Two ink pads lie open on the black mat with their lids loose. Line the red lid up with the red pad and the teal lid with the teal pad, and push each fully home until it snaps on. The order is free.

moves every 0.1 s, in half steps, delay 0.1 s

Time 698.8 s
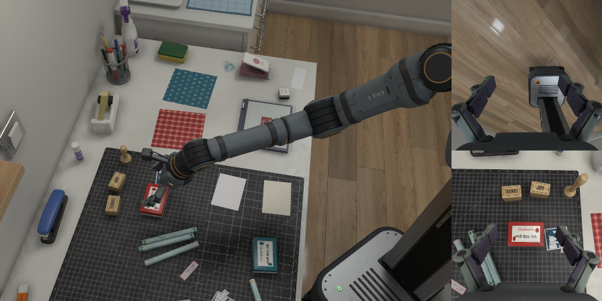C556 R461775407443581510517500598100e571724427 L592790264500600500442500581106e658738311

R502478499
hold
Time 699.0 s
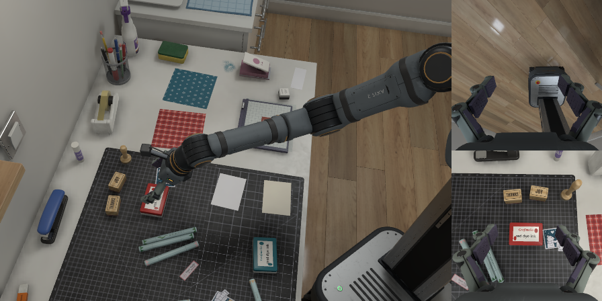C556 R460771407443581510517500598100e570724428 L592790264500600500442500581106e658738311

hold
hold
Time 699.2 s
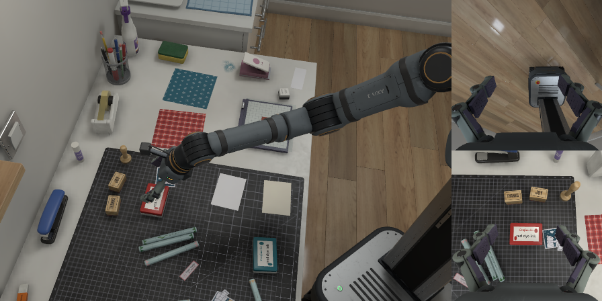C556 R460770407443581510517500598100e570724428 L592790264500600500442500581106e658738311

hold
hold
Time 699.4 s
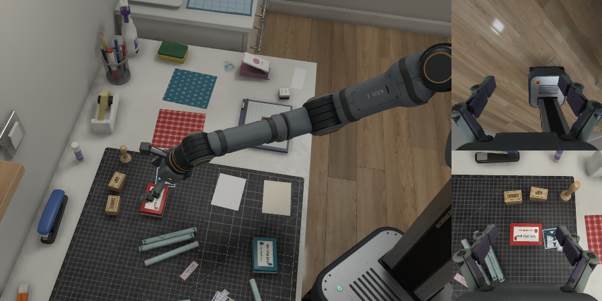C556 R460770407443582510517500598100e570724428 L592790264500600500442500581106e658738311

hold
hold
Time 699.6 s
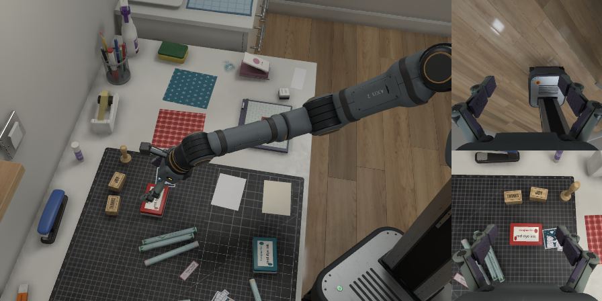C556 R460770407443581510517500598100e570724428 L592790264500600500442500581106e658738311

hold
hold
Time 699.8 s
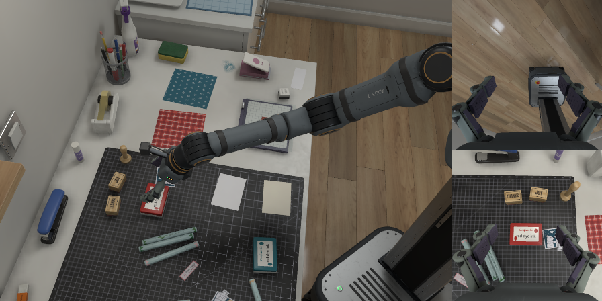C556 R460770407443581510517500598100e570724428 L592790264500600500442500581106e658738311

hold
hold
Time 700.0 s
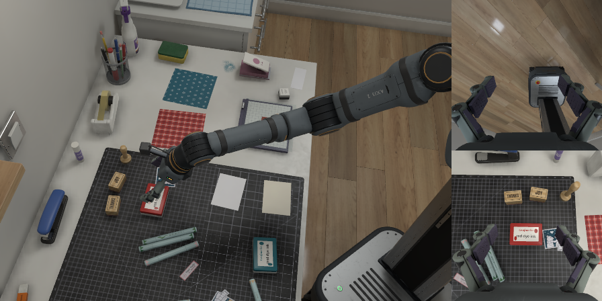C556 R460770407443581510517500598100e570724428 L592790264500600500442500581106e658738311

done
